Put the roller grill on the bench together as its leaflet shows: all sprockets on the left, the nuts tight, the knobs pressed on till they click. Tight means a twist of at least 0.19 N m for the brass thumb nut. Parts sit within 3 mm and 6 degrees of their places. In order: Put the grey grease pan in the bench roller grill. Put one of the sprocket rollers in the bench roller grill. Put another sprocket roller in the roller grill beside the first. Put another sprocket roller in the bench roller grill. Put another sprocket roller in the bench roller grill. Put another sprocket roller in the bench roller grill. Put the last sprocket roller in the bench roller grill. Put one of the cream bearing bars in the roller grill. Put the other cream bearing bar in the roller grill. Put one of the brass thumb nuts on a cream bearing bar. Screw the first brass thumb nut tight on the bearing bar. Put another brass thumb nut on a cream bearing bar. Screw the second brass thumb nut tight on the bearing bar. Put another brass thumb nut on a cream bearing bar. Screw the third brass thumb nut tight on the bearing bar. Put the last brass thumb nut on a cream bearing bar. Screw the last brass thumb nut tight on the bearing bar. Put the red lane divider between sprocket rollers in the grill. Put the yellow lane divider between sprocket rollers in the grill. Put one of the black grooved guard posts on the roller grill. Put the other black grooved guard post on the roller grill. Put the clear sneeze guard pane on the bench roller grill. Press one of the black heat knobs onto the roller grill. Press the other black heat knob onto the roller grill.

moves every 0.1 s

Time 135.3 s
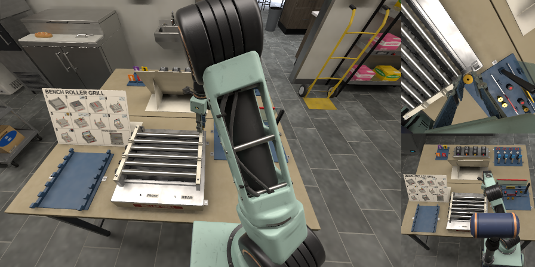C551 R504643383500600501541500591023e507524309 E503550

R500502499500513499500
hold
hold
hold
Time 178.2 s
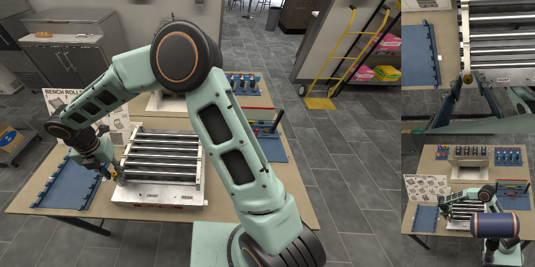C551 R420644324500600501596500527037e498534315 E503550

R500500501500444500500
R500500501500465500500
R500500500500487500500
hold
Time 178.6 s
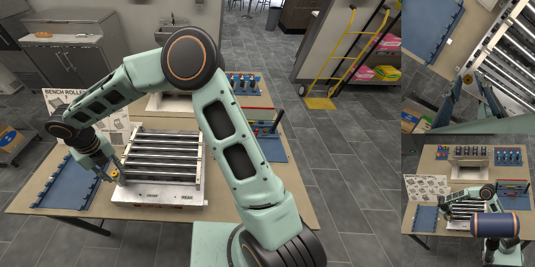C551 R420644324500600500568500573037e500537319 E503550

hold
R500500500500501500480
hold
hold
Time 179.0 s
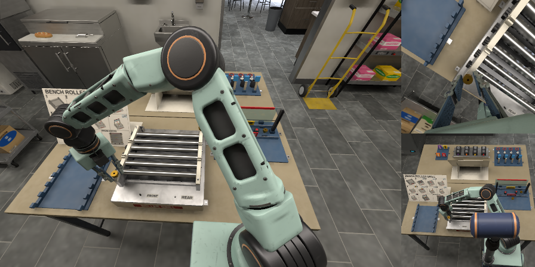C551 R420644324500600500569500573025e500537319 E503550

hold
R500500500500504500500
R500500500500525500500
R500501500500547500490
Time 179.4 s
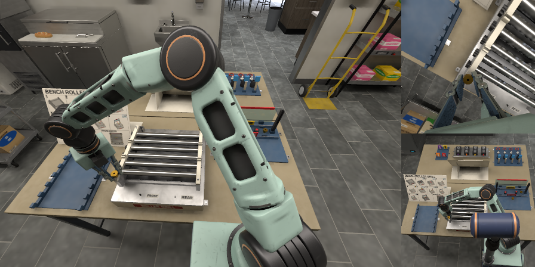C551 R420644324500600500579500562024e499536318 E503550

R500501500500558500500
R501501500500559500500
R501501500500560500500
R501501500500561500500
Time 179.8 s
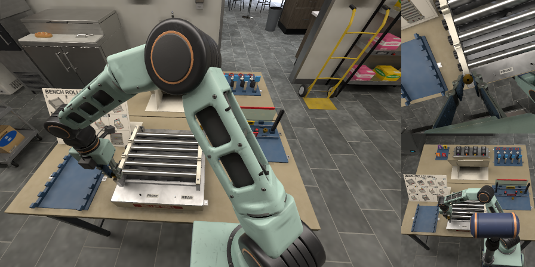C551 R420644324500600500598500479024e496531311 E503550

R501501499500560500500
R501502499499560500500
R501502499499559500500
R501502499500560499500
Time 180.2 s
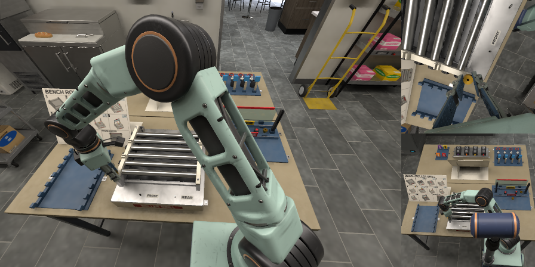C551 R420644324499600500544500410024e493528304 E503550

R502502499500559499500
R502502499499560499500
R502502499499560499500
R502502499499561499500
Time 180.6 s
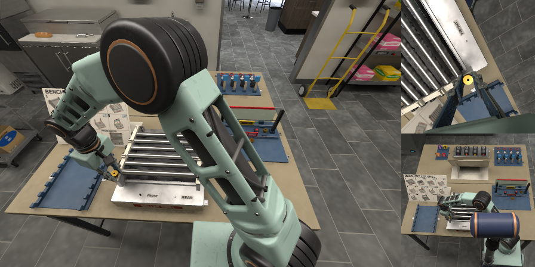C551 R420644324499600500468500405024e489526297 E503550

R502502499500560499500
R502503499500559499500
R502503499500559499500
R502503499499559499500
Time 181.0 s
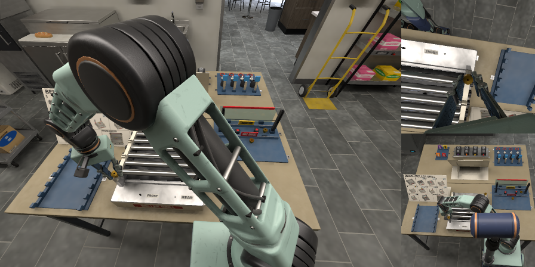C551 R420644324499600500403499477024e486525291 E503550

R502503499499560499500
R502503499500561499500
R502503499500561499500
R502503499500559499500
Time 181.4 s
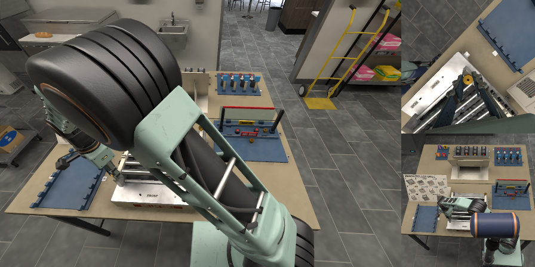C551 R420644324499600500422499562024e482525284 E503550

R502503499500559499500
R502504499499556499513
R502503499499534499500
R501502499500513499500
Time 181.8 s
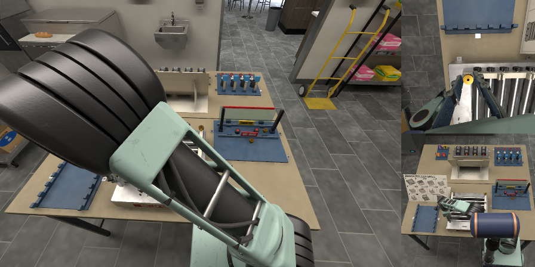C551 R420644324499600500482500598032e479526279 E503550

hold
hold
hold
R501502500500474499500
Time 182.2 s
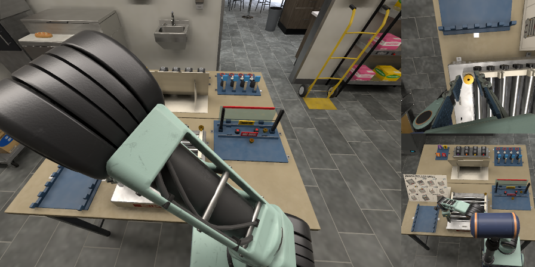C551 R420644324499600500487500599037e479526279 E503550

R501502500500449500500
R499502500499441500500
R499501499499439500500
R499501499499439500500
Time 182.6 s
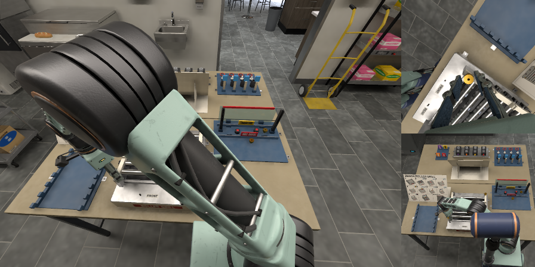C551 R420644324500600500426500568037e482525285 E503550

R499501499500439500500
R499500500500440500500
R500499500500440500500
R500499501500441501500
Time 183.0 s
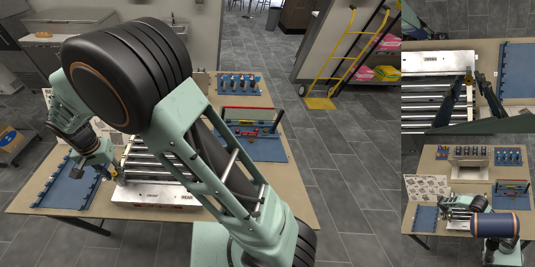C551 R420645324500600500404501472037e486525291 E503550

R500500500500441501500
R500500500500439500500
R500500500500440500500
R499501501500441500500
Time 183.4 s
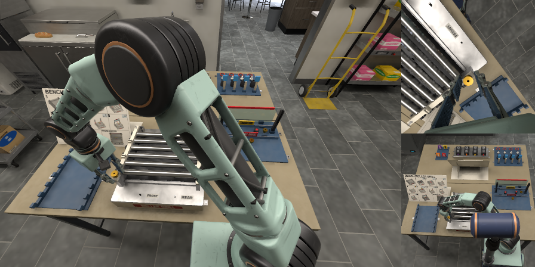C551 R420645324500600500462500407037e490526298 E503550

R500500500500441500500
R499500500500441500500
R500500500500440500500
R500500500500441500500
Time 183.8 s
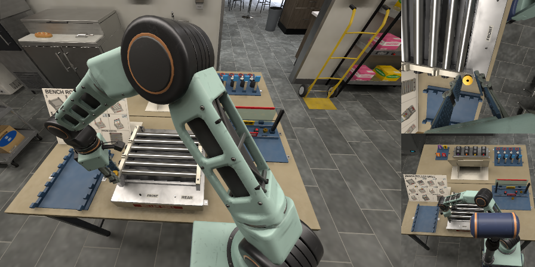C551 R420645324500600500548500412037e493528305 E503550

R500500500500440500500
R500500500500440500500
R500500501500440500500
R500500500500440500500
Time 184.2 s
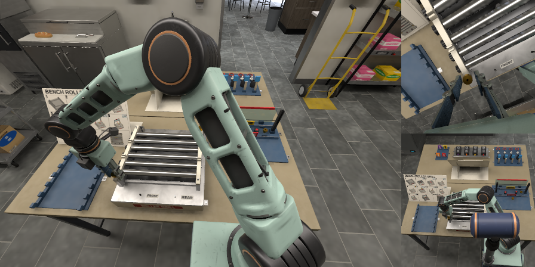C551 R420645324500600500598500483037e496532312 E503550

R499500500501440500500
R500500500501440500500
R500500500500444500500
R500500501500464500500
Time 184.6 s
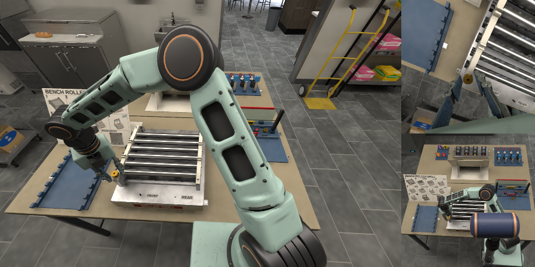C551 R420645324500600501582499557037e499536319 E503550

hold
hold
hold
R500500500500500500478
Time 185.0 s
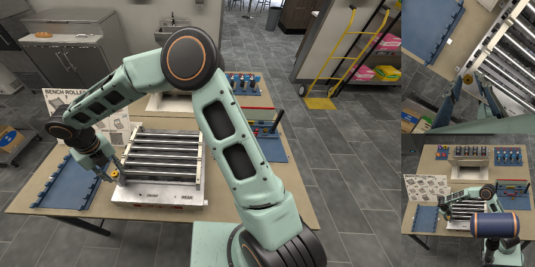C551 R420645324500600500569500573037e500537319 E503550

hold
hold
hold
R500500500500504500500
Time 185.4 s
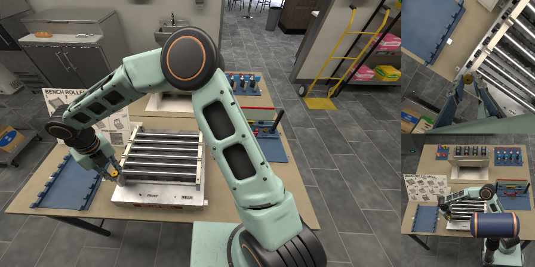C551 R420645324500600500569500573023e500537319 E503550

R500500500499523500500
R500500500499544500490
R500500500500554500500
R501500499500555500500
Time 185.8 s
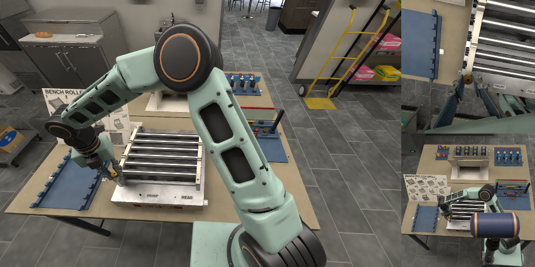C551 R420645324500600500593500537023e498534315 E503550

R501500499500555500500
R501501499500556500500
R501501499500556500500
R501501499500555500500
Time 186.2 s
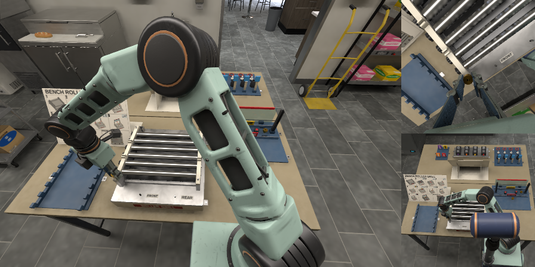C551 R420645324500600500585501447022e495530308 E503550

R501501499499555500500
R501501499499555500500
R501501499500555499500
R501501499500555499500
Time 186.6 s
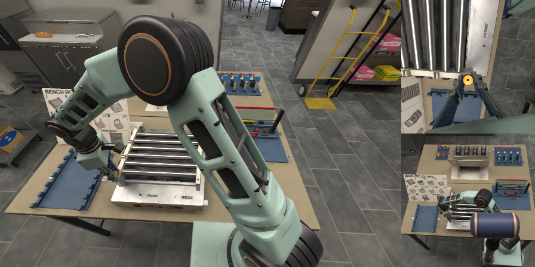C551 R420644324499600500518500402022e491527302 E503550

R502501499499554499500
R502501499499556499500
R502501499499555499500
R502501499500554499500
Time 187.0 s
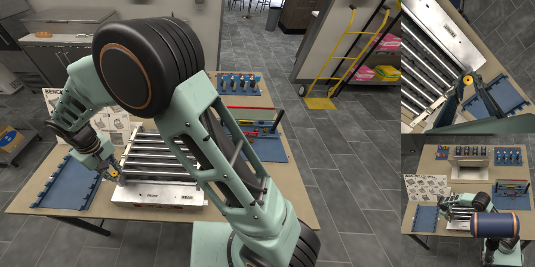C551 R420644324499600500440500420022e488526296 E503550

R502502499500555499500
R502502499499555499500
R502502499499550499500
R502502499500542499500
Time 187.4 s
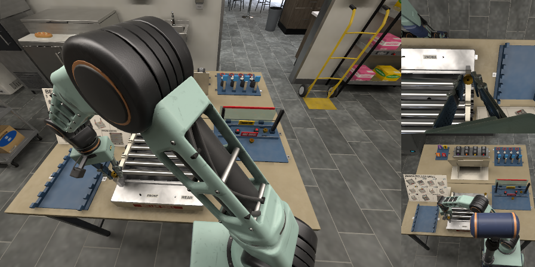C551 R420644324500600500401500487022e485525290 E503550

R502502499500534499500
R502502499500528499500
R502502499500524499500
R502502499500523499500
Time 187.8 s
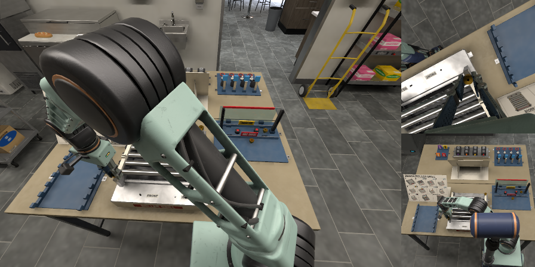C551 R420644324499600500404499527022e483525287 E503550

R502502499500523499500
R502502499500524499500
R502502499500524499500
R502502499500524499500
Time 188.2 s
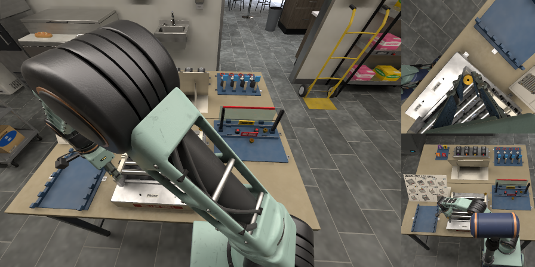C551 R420644324499600500419499559022e482525284 E503550

R502502499500524499500
R502502499499523499500
R502502499499518500500
R500500500500492500500
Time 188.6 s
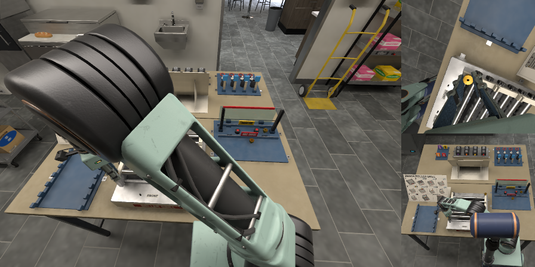C551 R420644324499600500445500583023e481525282 E503550

hold
hold
hold
hold
R500500499500499500511
